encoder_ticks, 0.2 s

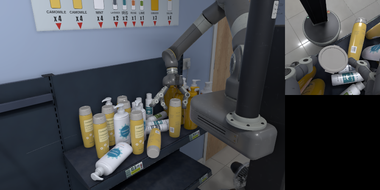R joints 37 52 44 104 -48 74 -71, 487 5 179, -40 15 -90, 34 94 0, 77, tips 0 -51 175, 30 121 160, 0 49 178, -30 125 157. Torso joints 891. Base. Camera -368 568 601, 86 -38 -33, -41 -91 -3
2472,2637,2545,3236,1504,2891,1237,77,0,-51,175,30,121,160,0,49,178,-30,125,157,891,0,0,2048

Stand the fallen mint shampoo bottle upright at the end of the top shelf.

2455,2602,2558,3234,1481,2934,1183,78,0,-52,175,30,124,157,0,50,178,-30,124,157,891,0,0,2048
